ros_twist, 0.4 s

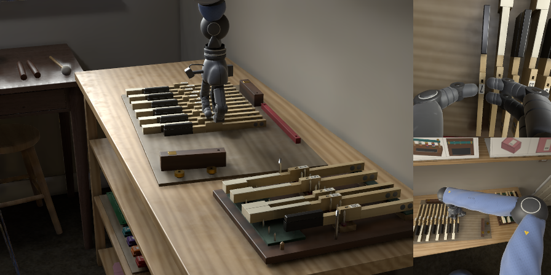R 790 -177 45, 0 0 -100, 9 100 0, 15, tips 0 -19 159, 15 17 160, -15 18 161. Base. Camera 173 -1884 714, 30 88 -37, 94 -33 -1

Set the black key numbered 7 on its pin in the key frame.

twist: {linear: {x: 0.001, y: 0.000, z: -0.016}, angular: {x: 0.00, y: 0.00, z: 0.00}}
gripper: {position: 0.015}
thumb: {thumb_x: 0.000, thumb_y: 0.000, thumb_z: 0.000}
index: {index_x: 0.000, index_y: 0.000, index_z: 0.000}
middle: {middle_x: 0.000, middle_y: 0.000, middle_z: 0.000}
cmd_vel: {linear: {x: 0.000, y: 0.000}, angular: {z: 0.000}}
